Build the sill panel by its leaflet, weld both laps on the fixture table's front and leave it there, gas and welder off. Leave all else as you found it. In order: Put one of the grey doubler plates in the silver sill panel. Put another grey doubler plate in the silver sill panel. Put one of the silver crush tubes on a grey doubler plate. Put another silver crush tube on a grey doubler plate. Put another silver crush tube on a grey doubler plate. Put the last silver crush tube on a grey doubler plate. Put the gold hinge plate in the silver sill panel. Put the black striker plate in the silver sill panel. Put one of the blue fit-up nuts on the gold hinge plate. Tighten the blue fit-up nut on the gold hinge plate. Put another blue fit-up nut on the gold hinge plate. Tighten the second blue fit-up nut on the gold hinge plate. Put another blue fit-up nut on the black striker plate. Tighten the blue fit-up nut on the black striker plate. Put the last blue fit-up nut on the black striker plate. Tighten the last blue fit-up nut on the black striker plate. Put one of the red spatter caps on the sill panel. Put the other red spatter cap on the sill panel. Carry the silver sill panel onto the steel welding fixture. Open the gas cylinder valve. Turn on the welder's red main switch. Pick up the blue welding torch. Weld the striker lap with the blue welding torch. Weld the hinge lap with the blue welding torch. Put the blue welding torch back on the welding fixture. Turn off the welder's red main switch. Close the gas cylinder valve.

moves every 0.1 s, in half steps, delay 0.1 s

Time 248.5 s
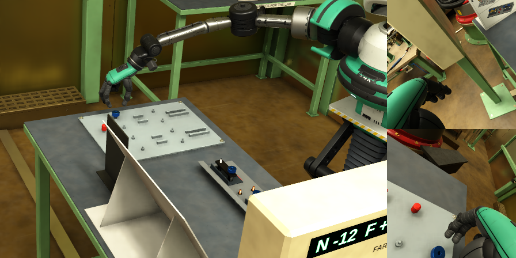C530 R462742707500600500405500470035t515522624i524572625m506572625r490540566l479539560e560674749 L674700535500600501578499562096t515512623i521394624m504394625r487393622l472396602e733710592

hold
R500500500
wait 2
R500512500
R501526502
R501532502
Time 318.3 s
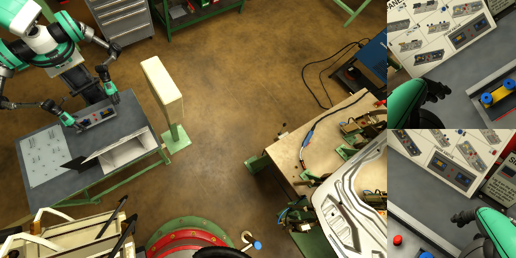C569 R303797373516598515559503419096t515488623i524606624m506607625r490540566l479539560e195748389 L355789419484599496455497589096t515512623i521394624m504394625r487393622l472396602e352775523

L449532406497506503500
R501500502 L452530412497506503500
L457528420495506504500
L469520443
L486510471498502501500
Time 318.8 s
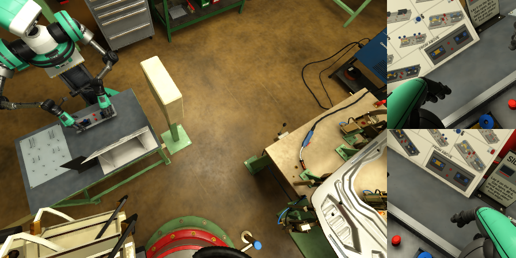C569 R303797373516598515559503419096t515488623i524606624m506607625r490540566l479539560e195748389 L343797398480598495460497592096t515512623i521394624m504394625r487393622l472396602e346777504

L497500493
hold
hold
hold
Rr500500501
Ri499500500r500498512l501498505
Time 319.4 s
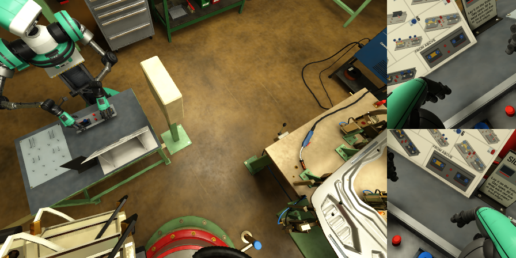C569 R303797373516598515559503419096t515488623i524606624m506607625r490540566l479539560e195748389 L342797396480598495461497592096t515512623i521394624m504394625r487393622l472396602e344777501

Ri498500500m499500500r499507537l501500525
Ri498500500m498500500r495544553l497523545
Rr498566539l490557538
Ri499500500r499556514l492562515
Rr501522500l496539497
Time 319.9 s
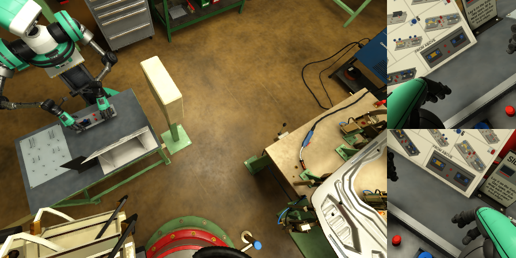C569 R303797373516598515559503419096t515488623i522606624m504607625r487591624l473578610e195748389 L342797396480598495461497592096t515512623i521394624m504394625r487393622l472396602e344777501

Rr500508498l501515494
R500502500t500507502i500497501m500497500r500499499l501499500 L500502500t500498501i500502501m500503500r500503500l500502501
R499512498i500495502m500495500r500497499 L497512499t500496501i500505501m500505500r500505500l500503502
R499524498t500506501i500496501r500495500 L496524500t500496501m500505500r500505500
R499532498i500495500m500495500 L494532501t500495501i500505500m500505500r500505500
